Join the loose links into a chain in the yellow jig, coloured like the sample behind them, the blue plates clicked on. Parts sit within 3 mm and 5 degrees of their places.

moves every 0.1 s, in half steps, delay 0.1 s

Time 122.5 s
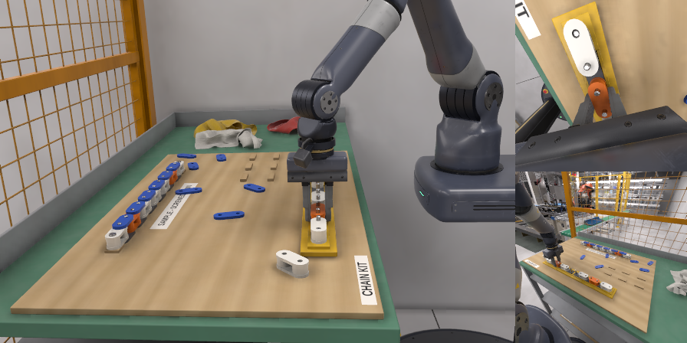C517 R524599488501600500401501511027e573478522

hold
hold
hold
hold
R502484502
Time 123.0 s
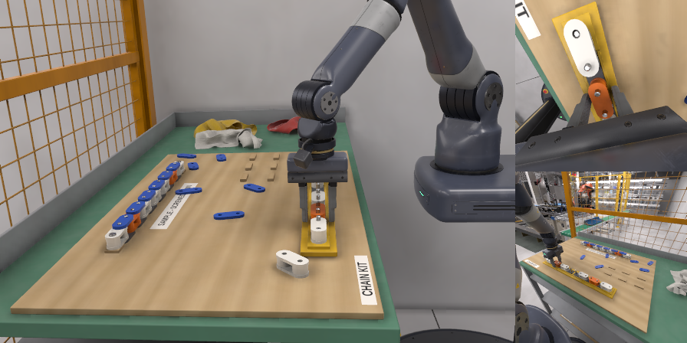C517 R524599488501600500401501511040e573479522

R502468502
R502458502
R500456500500498500500
R495460485500490500500
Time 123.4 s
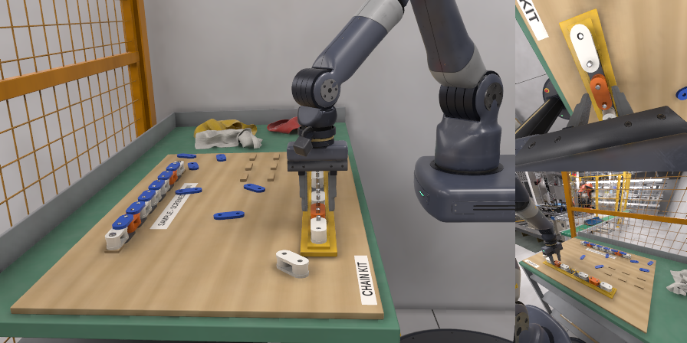C517 R524592488501600500401501511040e575476523

R490468468500482500505
R485480450500474500500
R479490439500466500500
R477496435500464500497
